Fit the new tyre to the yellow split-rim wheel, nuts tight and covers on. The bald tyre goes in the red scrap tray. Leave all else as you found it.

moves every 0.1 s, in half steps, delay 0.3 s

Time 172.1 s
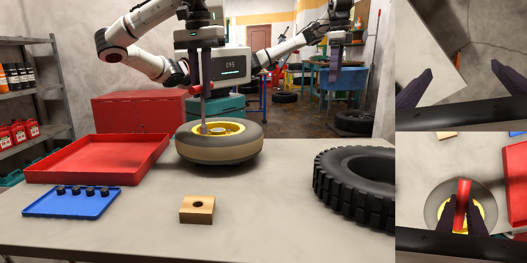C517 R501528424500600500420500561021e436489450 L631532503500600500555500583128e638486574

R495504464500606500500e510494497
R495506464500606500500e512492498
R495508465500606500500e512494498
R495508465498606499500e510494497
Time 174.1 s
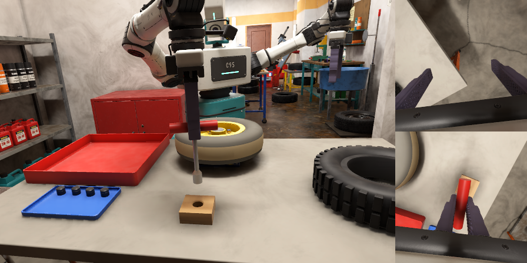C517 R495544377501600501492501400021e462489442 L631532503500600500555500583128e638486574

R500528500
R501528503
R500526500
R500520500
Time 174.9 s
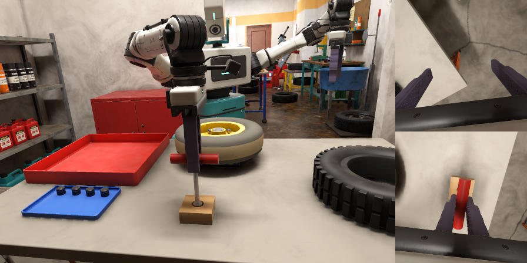C517 R495558374500600500484500401021e460494441 L631532503500600500555500583128e638486574

hold
R500500500
hold
R500502500500500500521
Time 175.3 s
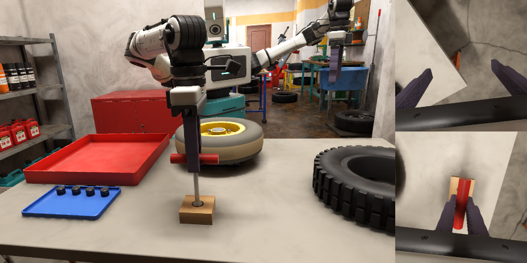C517 R495558374500600500484500401021e461495440 L631532503500600500555500583128e638486574

hold
hold
hold
hold
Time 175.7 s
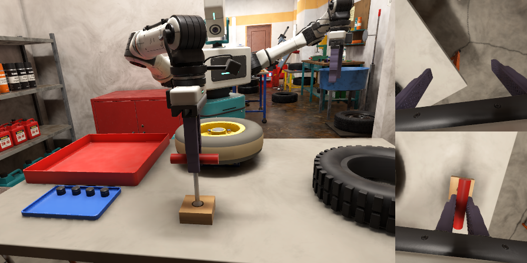C517 R495558374500600500484500401021e461495440 L631532503500600500555500583128e638486574

hold
R500488500
R499474502
R499452502
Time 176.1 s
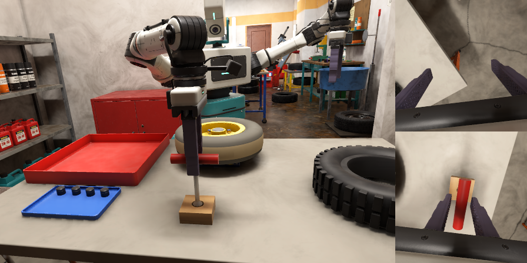C517 R495558374500600500484500401042e461495440 L631532503500600500555500583128e638486574

R499436502
R500444500
R502464501
R500484500
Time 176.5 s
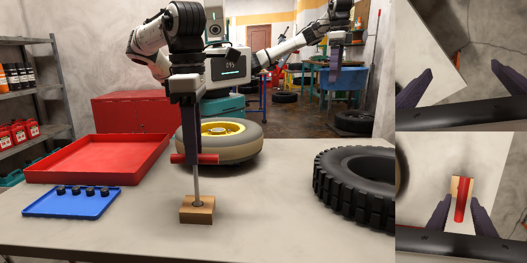C517 R495548374500600500484500401042e463491441 L631532503500600500555500583128e638486574

hold
R500500500
hold
B500500499
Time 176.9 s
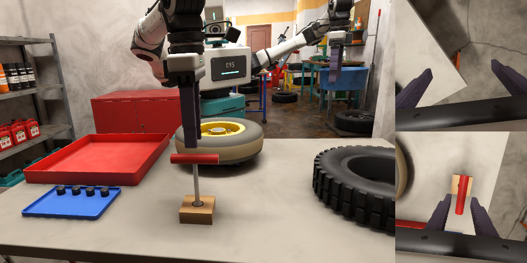C517 R495543374500600500484500401042e465490442 L631532503500600500555500583128e638486574

B501500493
B504500480
R496500498 B507500466
L499500497 B509500453
L499500497 B510499443
R497500501 B512499436
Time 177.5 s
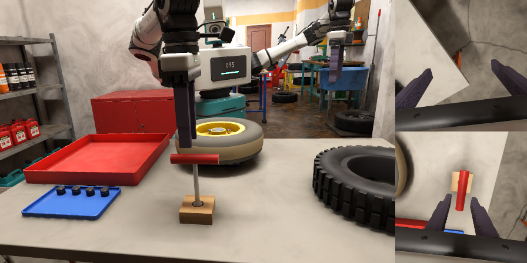C517 R488543374500600500480500402042e459490443 L629532497500600500559500581128e639486566

L496500498 B513499431
B513499428
R500500500 B513499429
B513499433
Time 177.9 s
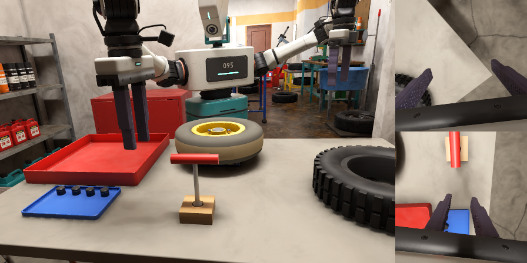C517 R456543378500600500462500407042e439490451 L618532472500600500572500569128e640486536

B511500440
R502500501500500500500 L503500499 B509500449
B507500461
R503500499 B505500474
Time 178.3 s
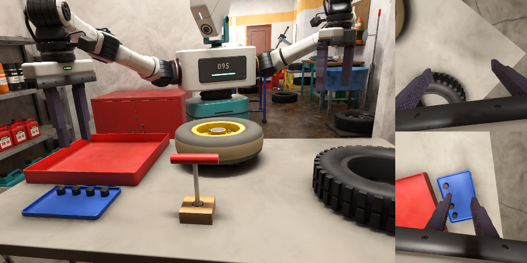C517 R421543388500600500443500418042e421490464 L599532446500600500585500552128e635486505

L502500501 B503500487
R503498497 L503500503
R503498499
hold
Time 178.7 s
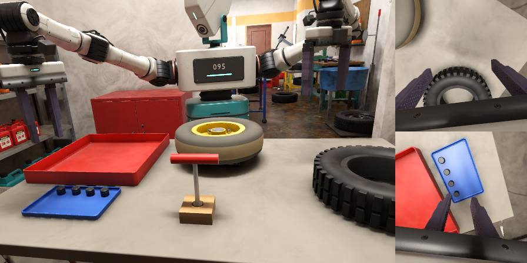C517 R406544396500600500435500424042e415490470 L589532435500600500590500543128e632486493

hold
R511502505500498500476 L514500502500496500500
R530502512 L533500505500490500500
R554502520500494500500 L556500512500480500500
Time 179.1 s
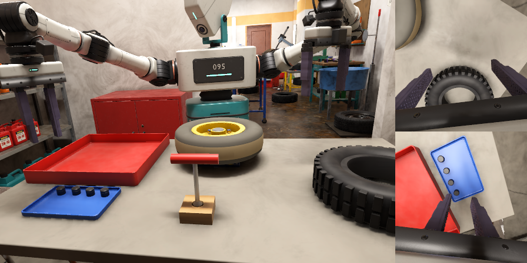C517 R405543396500600500435500424042e415490470 L589532435500600500591500542128e632486493

R577506529500490500500 L570500513500472500500
R593508538501486498500 L561500510500478500500
R600508541501482498500e485488520 L541500506500488500500
R603508540501478498500e497484514 L518500503
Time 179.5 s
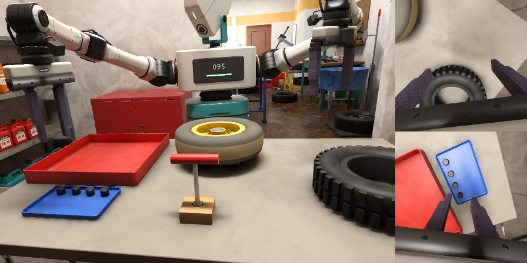C517 R412544399500600500437500423042e411489473 L596532436500600500587500550128e635488496

R604508540501476498500e502488505 L506500502501498498500
R604508542501476498500e508490497
R604510540501474498500e516488492
R604508540503472499500e523488486
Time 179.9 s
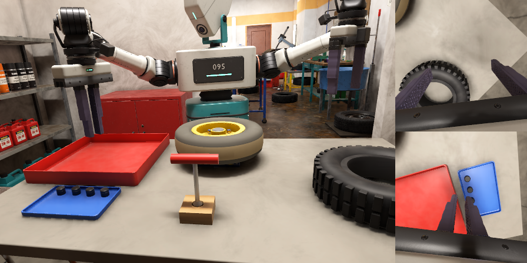C517 R436546409499600499450499414018e408485478 L605532438500600500581500559128e639490500

R604508540503472499500e529488482
R604510540501472498500e532488481
R603510540501472498500e537488478
R603508540501472498500e545488475
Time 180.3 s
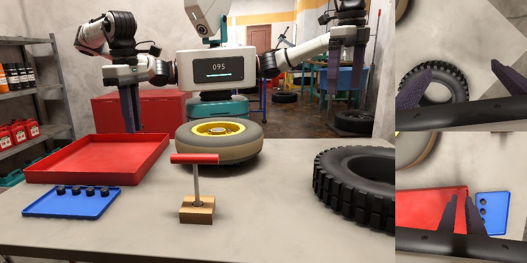C517 R459548418499600500468499405018e413482475 L605532438500600500580500560128e639489500

R604508540501474498500e551488475
R604508542501476498500e558488474
R602508542501478498500e563490474
R603508540501480498500e568490476
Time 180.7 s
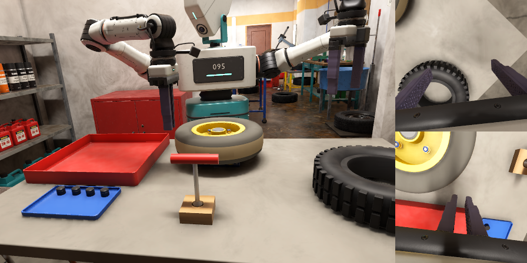C517 R482550427499600500490500401018e423479470 L605532438501600500580499560128e639490500

R601512539501482498500e574492478
R593526536501484498500
R580540531501490498500
R549546518501494498500
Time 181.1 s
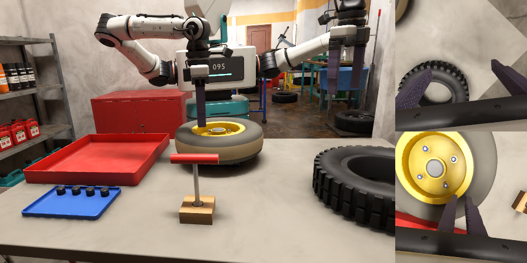C517 R503551436499600500504500400018e435477466 L605532438501600500580499560128e639489500

R517546507
R502536501
R499526502
R499514502
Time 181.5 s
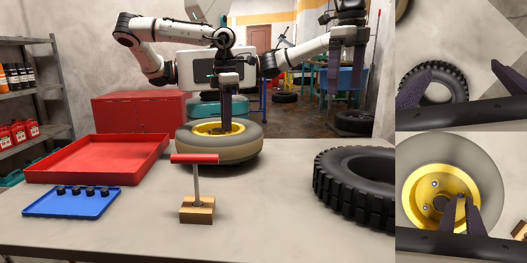C517 R520560442499600500513501401018e448480461 L605532438500600500580500560128e639489500

hold
hold
R498500499500500500491
hold
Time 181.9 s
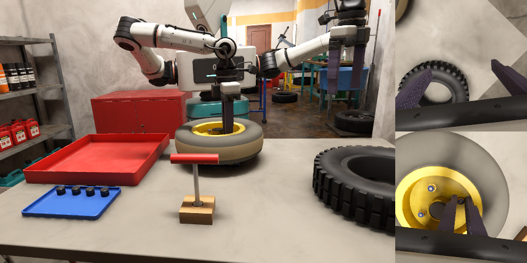C517 R520565442500600500513500401018e449482460 L605532438500600500580500560128e639490500

hold
hold
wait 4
R498500499
R498500499500500500496
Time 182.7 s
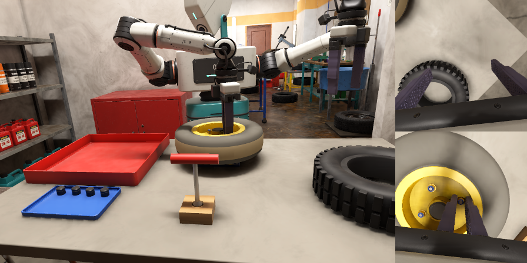C517 R520565443500600501513501401012e448482460 L605532438500600500580500560128e639490500

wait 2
R498500499499470502500
R500500500497434501500e500508496
R500500500500408500500
R498500499500394500500
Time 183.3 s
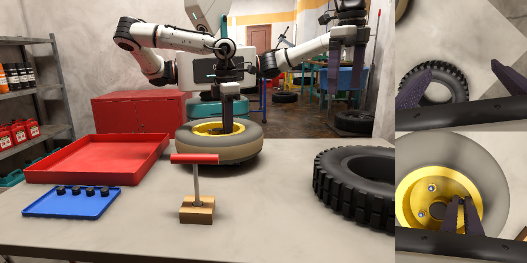C517 R520565443500600501517501401012e448482460 L605532438500600500580500560128e639490500

R498500499500388500500e492522493
R498500499500386500500
R498500499500386500500
R500500500500386500500e499518493
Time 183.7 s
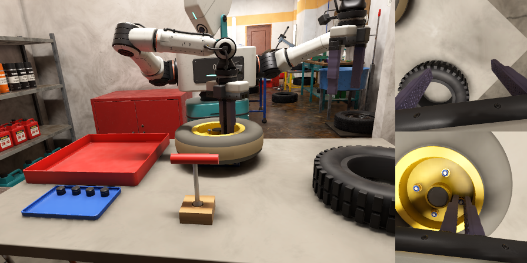C517 R520565443500600500578500438012e447486458 L605532438500600500580500560128e639489500

R501500498500386500500
R499500497500386500500
R499500497500386500500e498516495
R501500498500384500500
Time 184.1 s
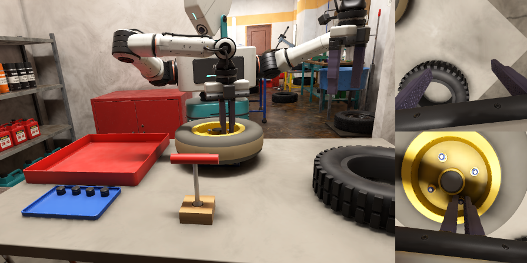C517 R520565443500600500598500521012e446491457 L605532438500600500580500560128e639490500

R501500498500384500500
R501500498498386499500e497514497
R501500498498386499500
R501500498500386500500
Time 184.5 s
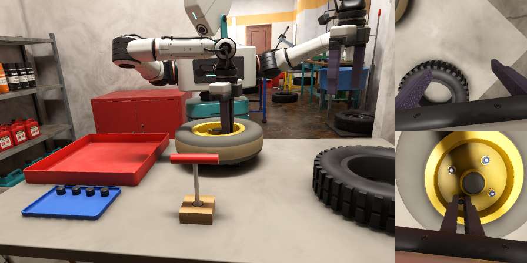C517 R520565443500600500536500593012e446496455 L605532438500600500580500560128e639490500

R501500498500386500500e497516497
R500500500500386500500
R500500500500386500500e496510498
R500500500500384500500
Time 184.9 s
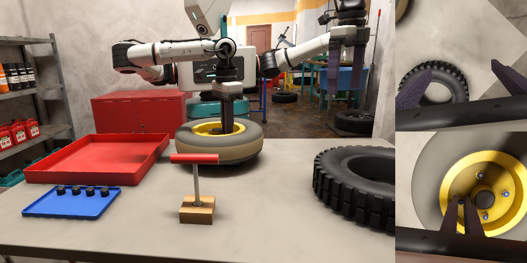C517 R520565442500600500451500587012e445500454 L605532438500600500580500560128e639490500

R500500500500384500500
R500500500500388500500e501510498
R500500500500404500500
R500500500500424500500
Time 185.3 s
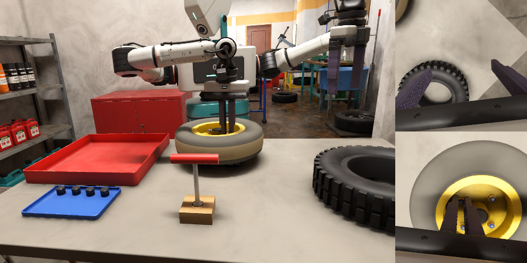C517 R520565442500600500404500528012e446502454 L605532438500600500580500560128e639490500

R500498500500456500500
R500496500
R500496500
hold
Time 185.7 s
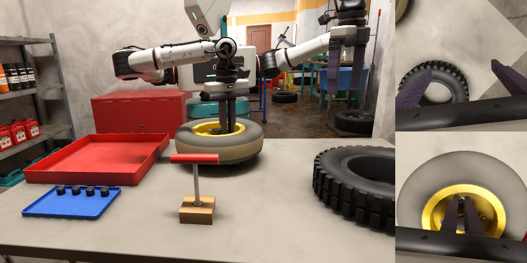C517 R520564442500600500408500461012e446505453 L605532438500600500580500560128e639490500

hold
R500486500
R498470499501502498500
R483452493501516498500
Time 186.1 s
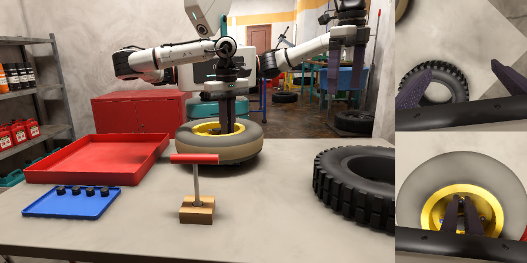C517 R520564442500600500408500461012e446504453 L605532438500600500580500560128e639490500

R462442487500534500500e473464513
R434458475500548500500e449472518
R410482466500556500500e428490523
R400496464502562501500
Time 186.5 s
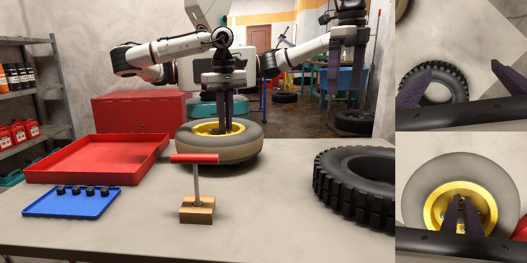C517 R517556441501600500405501469012e444502454 L605532438500600500580500560128e639490500

R400500464501568503500
R402502464499572502500
R405502463499574502500
R407506464499576502500e446502532
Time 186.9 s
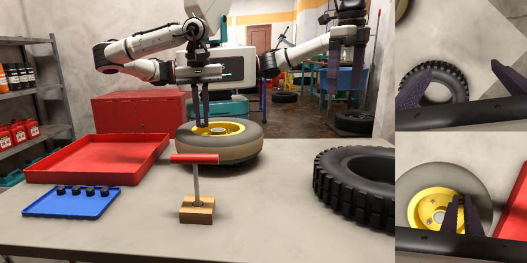C517 R495552433501600500402501521012e426499460 L605532438500600500580500560128e639490500

R409510465499578502500e450502533
R410514466500578500500e455508531
R410520467500580500500
R410524466499580502500
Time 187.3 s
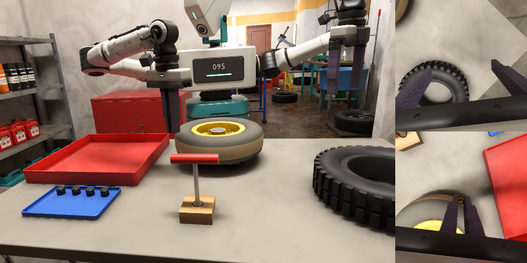C517 R474553425500600500431501572012e413500467 L605532438500600500580500560128e639489500

R412526466501580503500
R412528466500580500500
R410528466500578500500e476512522
R409528465499576502500e482508518
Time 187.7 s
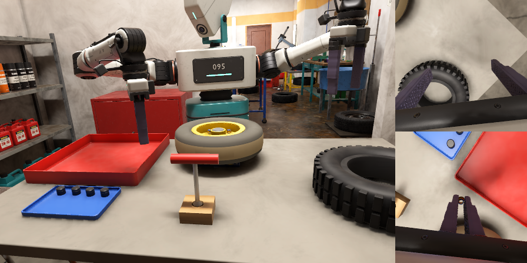C517 R456558418500600500478500598012e407503472 L605532438500600500580500560128e639489500

R409526465499574502500e486510514
R409528465499570502500e493510506
R406528466499566502500e497508503
R405528463499560502500e503508497
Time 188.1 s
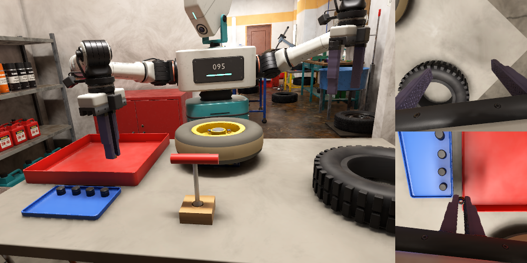C517 R436564410500600500538500593012e402506476 L605532438500600500580500560128e639489500

R405530463499554502500
R410538466499546502500
R422546468497536501500
R448548479497520501500
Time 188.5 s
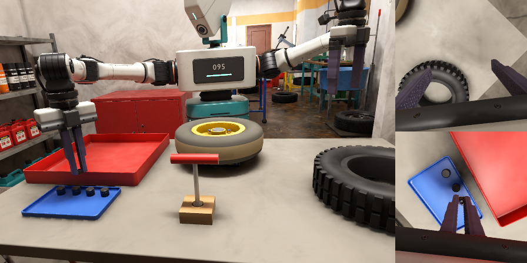C517 R412571401500600501581499559012e402509475 L605532438500600500580500560128e639490500

R479546489
R495534496
R501522498
R500510500
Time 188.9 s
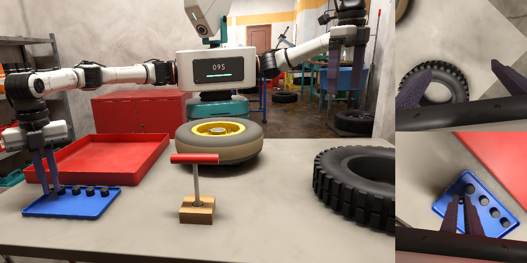C517 R400582396500600500590500544012e405513471 L605532438500600500580500560128e639490500

hold
hold
hold
hold
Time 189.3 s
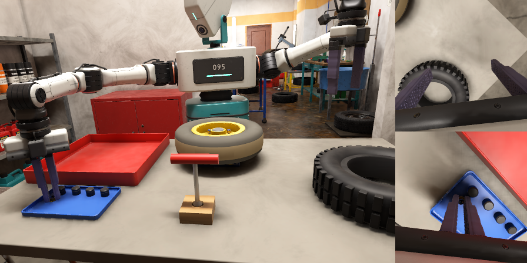C517 R400584396500600500590500544012e405515471 L605532438500600500580500560128e639490500

hold
R503500499
hold
hold
hold
R500500500500500500510
R500500500500500500506
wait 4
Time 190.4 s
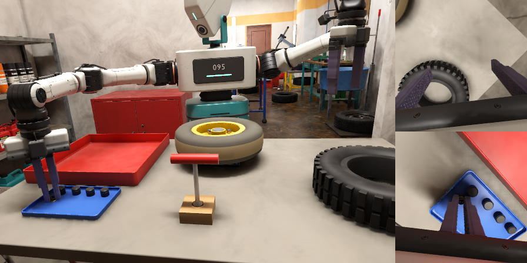C517 R400584396500600500590500544012e405515471 L605532438500600500580500560128e639490500

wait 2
R502488501
R505472504500502500500
R521454513500506500500
R541442526500508500500e478470521
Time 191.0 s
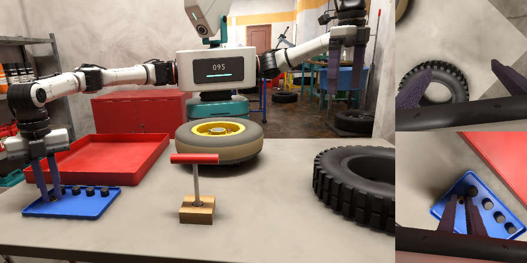C517 R400584396500600500590500545018e405515471 L605532438500600500580500560128e639490500

R564448539500508500500e472472532
R581464550500510500500
R589472556503514499500
R591470557503514499500
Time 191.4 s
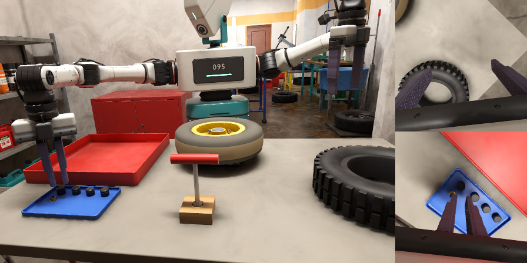C517 R407573400500600499591501540018e402510475 L605532438500600500580500560128e639490500

R592470555501514498500
R592472555501516498500e498486506
R592474555503518497500e506482496
R592472555503518497500e510484491
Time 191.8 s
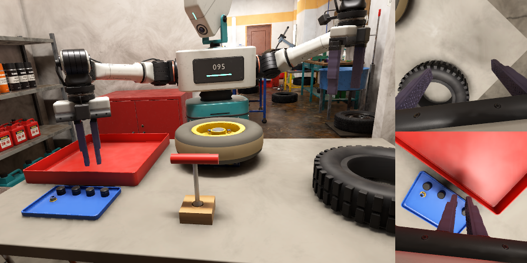C517 R429566414499600499595501530018e397507482 L605532438500600500580500560128e639490500

R592472555503516499500e514484486
R594472556503516499500e518482482
R594472556501518498500e524478478
R594474556501518498500e530476473
